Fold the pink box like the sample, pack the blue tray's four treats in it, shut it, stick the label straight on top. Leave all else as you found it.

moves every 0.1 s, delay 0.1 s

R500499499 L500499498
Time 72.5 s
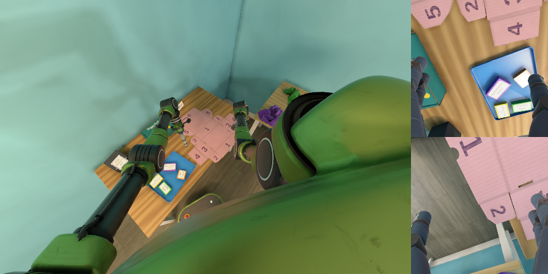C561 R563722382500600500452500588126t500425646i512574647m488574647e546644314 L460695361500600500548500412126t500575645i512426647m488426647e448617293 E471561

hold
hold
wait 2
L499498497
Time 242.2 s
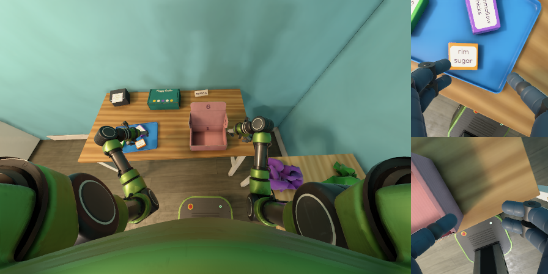C561 R551681351504599517596501473053t500464633i512534634m488535634e556654256 L393686353489596527587496550074t500546645i512455647m488455646e433653262 E500561

R517501503506476499500
R515501503505477499500
R511500502504484499500
R506500501
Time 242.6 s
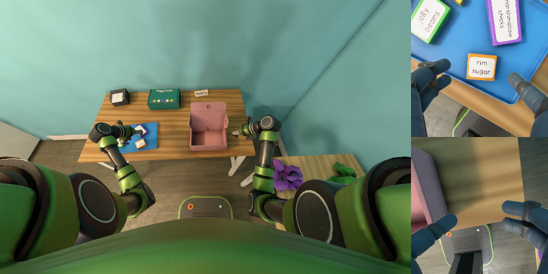C561 R557681353500597523600500498053t500464633i512534634m488535634e558654259 L389686353486596524585500552074t500546645i512455647m488455647e432653263 E500561

hold
R501500500500499500500
hold
hold
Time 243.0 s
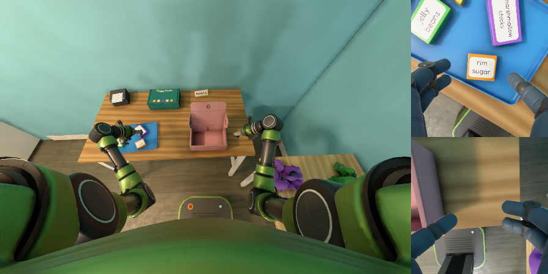C561 R558682353499597524600500503053t500464633i512534634m488535634e558654260 L389686353485596524585500552074t500546645i512455647m488455647e432653263 E500561

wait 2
R501499499 L501499498
R501499498
L501498497
hold
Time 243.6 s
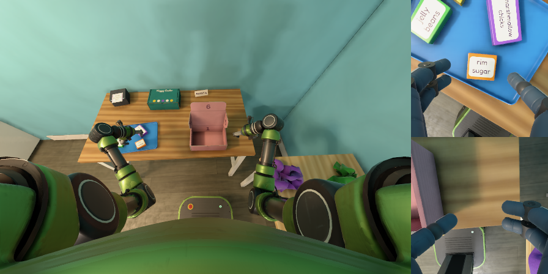C561 R558681353499597524600500503053t500464633i512534634m488535634e558654260 L389686353485596524585500552074t500546645i512455647m488455647e432653263 E500561

hold
R500499499
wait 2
Lt500501500i500499500m500499500
Lt500508502i500493502m500493502
Lt500515503i500486502m500483502
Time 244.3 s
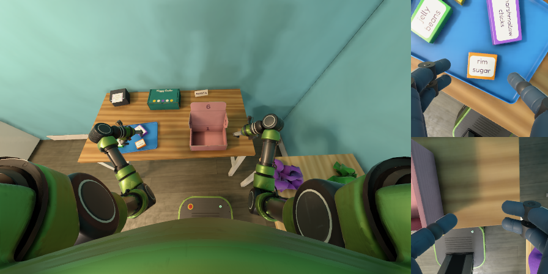C561 R558681353499597524600500503053t500464633i512534634m488535634e558654260 L389686352485596524585500552078t500548646i512453647m488453647e432653263 E500561

Lt500521501i500477500m500480501
Lt500519499i500478498m500479498
Lt500515498m500486498
hold
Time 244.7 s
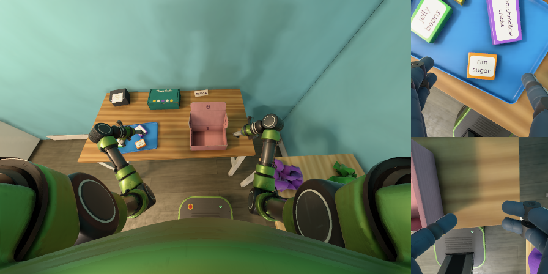C561 R558681353499597524600500503053t500464633i512534634m488535634e558654260 L389686352485596524585500552125t500571646i512429647m488429647e432653263 E500561

Lt500504499
hold
Rt500499501i500501501m500501501
Rt500490508i500509508m500509508
Rt500476513i500523513m500523513
Rt500467512i500531512m500531512
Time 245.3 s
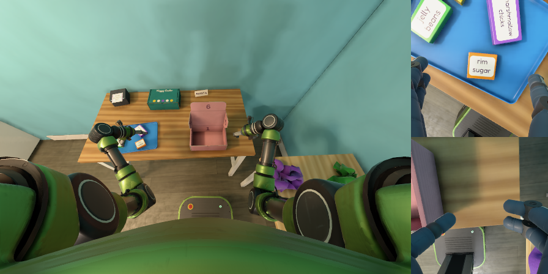C561 R558681353499597524600500503073t500454640i512544642m488544641e558654260 L389686352485596524585500552126t500575646i512426647m488426647e432653263 E500561

Rt500473506i500526506m500526506
Ri500515501
Rt500492499i500509499m500509499
hold
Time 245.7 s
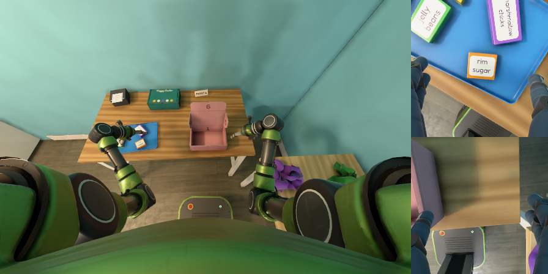C561 R558681353499597524600500503126t500427646i512571647m488571647e558654260 L389686352485596524585500552126t500575646i512426647m488426647e432653263 E500561

Rt500498499
L500501500t500498500i500501500m500501500
L500503500t500494502i500505502m500504502
L501504500t500495500i500505500m500505500
L501505500
